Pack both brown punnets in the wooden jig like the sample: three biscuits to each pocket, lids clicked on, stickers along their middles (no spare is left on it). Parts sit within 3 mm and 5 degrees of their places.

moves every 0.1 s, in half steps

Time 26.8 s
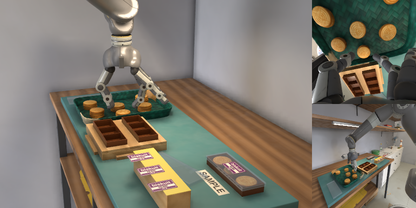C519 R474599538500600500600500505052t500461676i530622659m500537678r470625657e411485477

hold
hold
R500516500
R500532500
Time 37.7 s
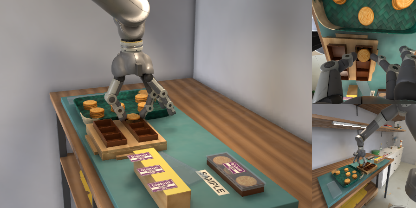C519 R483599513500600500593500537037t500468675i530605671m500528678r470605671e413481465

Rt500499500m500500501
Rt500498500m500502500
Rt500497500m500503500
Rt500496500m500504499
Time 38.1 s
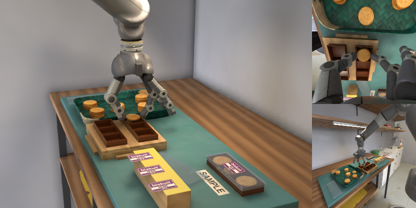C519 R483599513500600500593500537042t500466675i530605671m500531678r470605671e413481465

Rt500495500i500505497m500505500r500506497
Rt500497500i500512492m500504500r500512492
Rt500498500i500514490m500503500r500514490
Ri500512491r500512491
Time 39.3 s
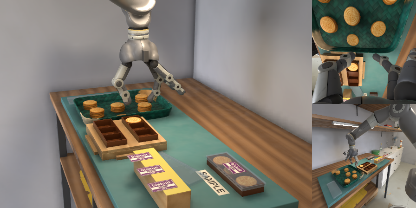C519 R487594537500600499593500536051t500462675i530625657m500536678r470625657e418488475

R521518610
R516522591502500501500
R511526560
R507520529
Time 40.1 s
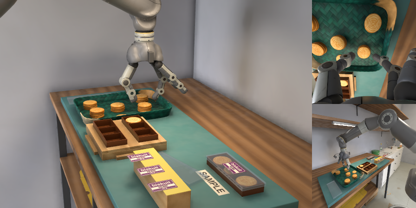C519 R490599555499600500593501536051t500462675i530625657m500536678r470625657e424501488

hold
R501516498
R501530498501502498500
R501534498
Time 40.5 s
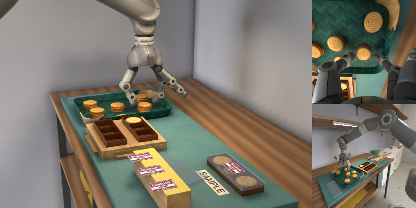C519 R490603555500600500594500535051t500462675i530625657m500536678r470625657e425502488

R500528500
R500518500
hold
hold
hold
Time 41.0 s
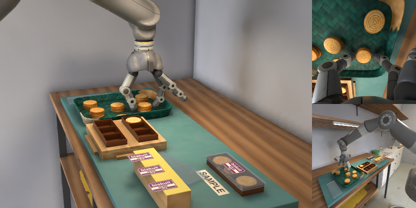C519 R490606555500600500594500535051t500462675i530625657m500536678r470625657e425503489

hold
Rt500503500m500496500
Rt500504500m500495500
hold
Rt500504500m500495500
Rt500499500m500499500
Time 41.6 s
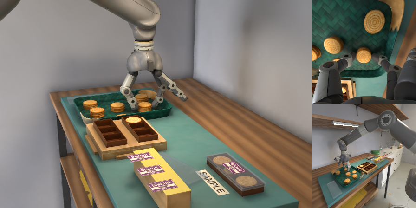C519 R490606555500600500594500535043t500466675i530625657m500532678r470625657e425503489

Rt500502500i500499501m500496499r500498502
Rt500503500i500495504m500495499r500493506
Ri500493506m500494499
Rt500504499i500493506r500492506
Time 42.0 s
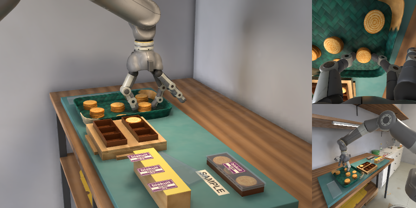C519 R490606555500600500594500535041t500466676i530619662m500530678r470619662e425503489

Rt500504499i500492506r500492506
R501498498i500495504m500495499r500492506
R501478494r500493505
R499458482i500498502
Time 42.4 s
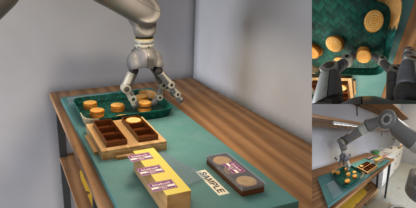C519 R490603554500600501594500535041t500466676i530614666m500530678r470610669e425502488

R497450448i500499500
R495456414497498501500
R494466392
R492480387
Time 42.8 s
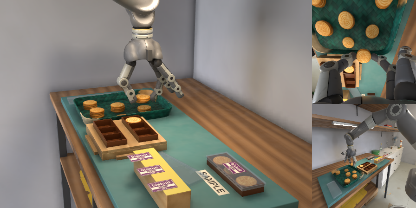C519 R489594535501600500593499536040t500466675i530608670m500530678r470608669e420490477

R493490383
R493496383
R494502387499498502500
R493508398
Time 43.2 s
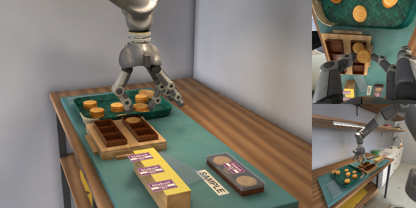C519 R488593513500600500593500537040t500467675i530607671m500530678r470608669e414481464

R497514424
R499516453
R498512479
hold
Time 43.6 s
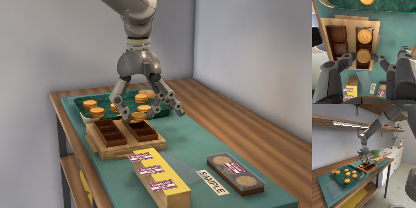C519 R488595501500600500593500537040t500467675i530607671m500529678r470608669e412479459

hold
hold
hold
R500516500
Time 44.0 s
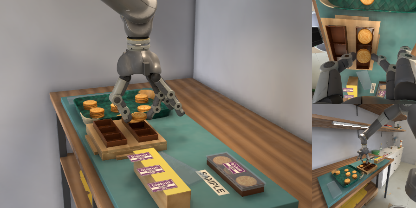C519 R488595501500600500593500537039t500467675i530607671m500529678r470608669e412479459

R500526500
R500522500
hold
hold
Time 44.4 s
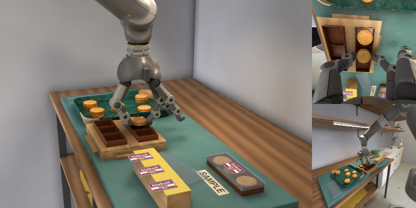C519 R488599501500600500593500537039t500467675i530607671m500529678r470608669e414480460

hold
hold
Rt500502500i500503498m500498500
Rt500499500i500501500m500500501
Rt500498500m500502500
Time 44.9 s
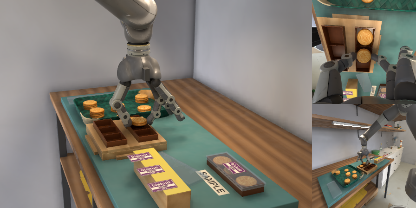C519 R488599501500600500593500537041t500466676i530607671m500530679r470608669e414480460

Rt500497500m500503500
Rt500496500i500499501m500504499
Rt500496500i500501500
Rt500498500i500508494m500504500r500508495
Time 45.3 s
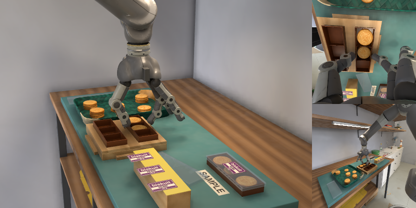C519 R488599501500600500593500537048t500462676i530608670m500534678r470609669e414480460

Rt500499500i500509493r500512491
R501494503t500499500i500507495r500510492
R500478509i500513490
R501474536498496499500i500511491r500505496
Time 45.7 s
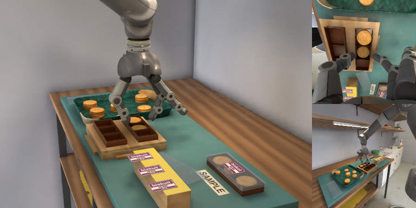C519 R488595503500600500593500537051t500462676i530617663m500536678r470616664e413479460

R503482571498492499500i500509493
R506494599500490500500r500505496
R506502613500488500500i500504496r500505496
R507508617500488500500r500504496
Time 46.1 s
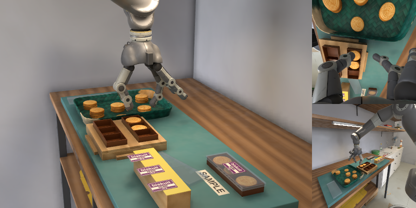C519 R489594525500600499589501545051t500461676i530623658m500536678r470622660e417484469

R508512618500488500500
R506516614502488501500r500504496
R506520608503488499500
R504524588503490499500
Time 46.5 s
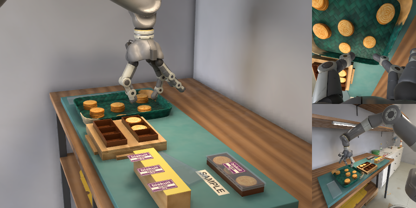C519 R490597550499600499585501552052t500461676i530624657m500536678r470622660e423496483

R503526556
R503520528501498498500
R502510510
hold
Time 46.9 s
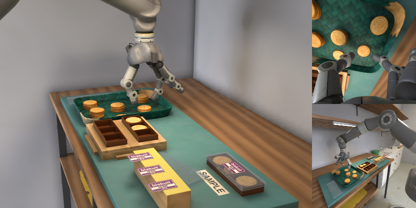C519 R490600556500600499584501554052t500461676i530624657m500536678r470622660e425502488

hold
hold
hold
R497516501502500501500
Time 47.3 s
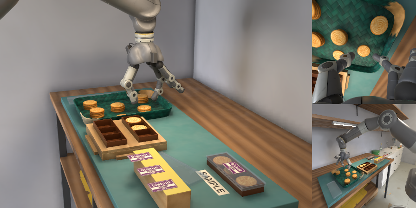C519 R490600555500600499584501554052t500461676i530624657m500536678r470622660e425502488

R497530501502498501500
R499534502
R499528502503500499500
R500518500
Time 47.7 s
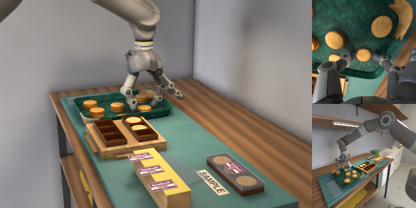C519 R490607556500600501584500554052t500461676i530624657m500536678r470622660e426503488

R499506497500500500500
hold
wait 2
Rt500504500m500495500r500503497
hold
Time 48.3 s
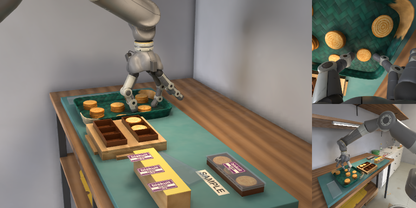C519 R490607556500600500584500554051t500462676i530624657m500536678r470622660e426503488

R500504500t500504500m500495500
Rt500504500m500495500
Rt500504500m500495500
Rt500501500m500499500
R500504500t500502500i500498502m500495499r500503497
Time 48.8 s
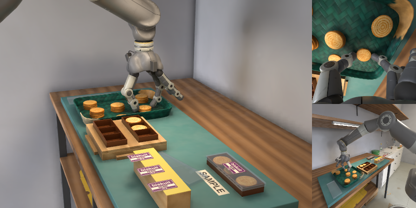C519 R490607556500600500584500554042t500466676i530624657m500532678r470621660e426503488

Rt500503499i500494505m500494498r500499501
Rt500504499i500493506m500493498r500497503
Ri500492506r500496503
Ri500492506r500496503
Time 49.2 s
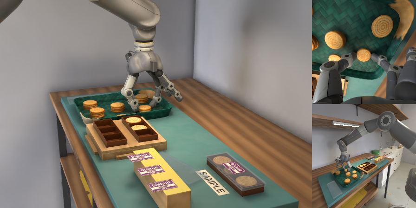C519 R490607556500600500584500554040t500467676i530618663m500530678r470617664e427503488

Ri500492506m500495499r500497503
R500490496i500492505r500496503
R500468491i500493504r500497502
R500452467500504500500r500499500
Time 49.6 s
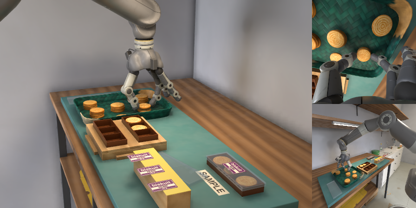C519 R490604555500600500584500555039t500467675i530607670m500529677r470611668e426502487

R496448430500508500500
R496458402500510500500
R494470387500512500500
R493484385499512502500
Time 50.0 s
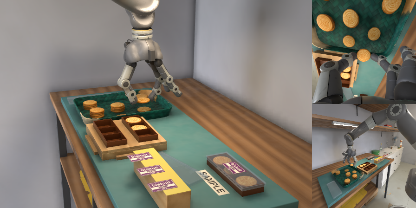C519 R489594536500600501588499548039t500467675i530606670m500529677r470608670e420489475

R493492383499512502500
R495498384497512501500
R495506390497512501500
R494512410499510502500
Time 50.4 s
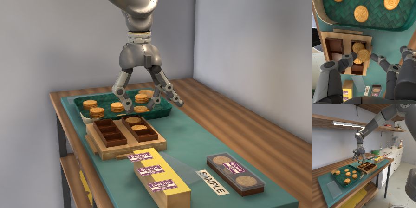C519 R488593510500600500592500540038t500467675i530606670m500529677r470608670e414480463

R497516437499506502500
R498514466497504501500
hold
hold
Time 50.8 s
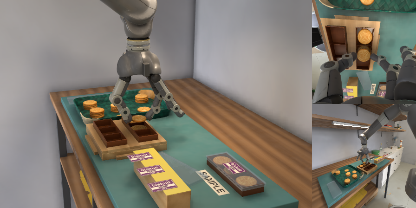C519 R488595501500600500593500537038t500467675i530606670m500529677r470608670e413479459

R500502500
hold
hold
Rt500504499i500499501
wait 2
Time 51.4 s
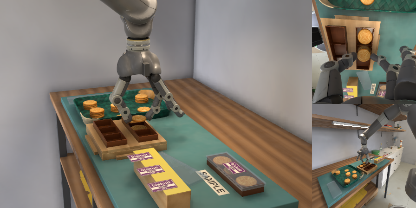C519 R488595501500600500593501537038t500468675i530605671m500529677r470608670e413479460

R500514500
R500524500
R500520500
hold
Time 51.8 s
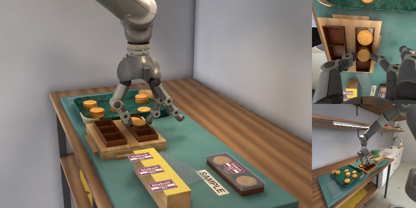C519 R488599501499600500593501537037t500468675i530605671m500529677r470608670e414480460

hold
hold
hold
Rt500501500m500498500r500503498
Rt500499500m500499500r500501500
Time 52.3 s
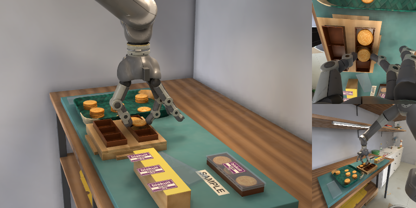C519 R488599501500600500593501537038t500468675i530605671m500529678r470607671e414480460

Rt500498500m500502500
Rt500497500m500503500
Rt500496500m500504500r500499501
Rt500496500i500502499m500505500r500501500
